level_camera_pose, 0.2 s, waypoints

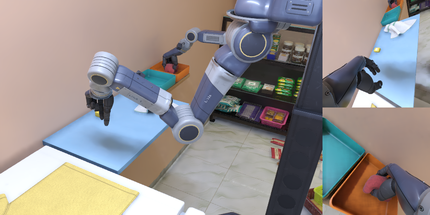R 71 593 1581, 0 100 0, -89 0 46, 13, tips 14 27 125, 23 55 125, 7 56 125, -9 41 65, -21 40 58. L -153 492 864, -1 100 0, 29 0 -96, 25, tips 15 -27 124, 24 -67 125, 6 -67 126, -10 -40 66, -22 -39 59. Base. Camera 615, 2 46 89, 100 -5 0
R518648645500600500411500546013t500500500i500500500m500500500r500500500l500500500 L462623466499600500529500404025t500500500i500500500m500500500r500500500l500500500 B500500500

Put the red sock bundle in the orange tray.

R518648645500600500412500547010t501502500i500499500m500499500 L462623466500600500529500404025t500501500m500500499r500500499
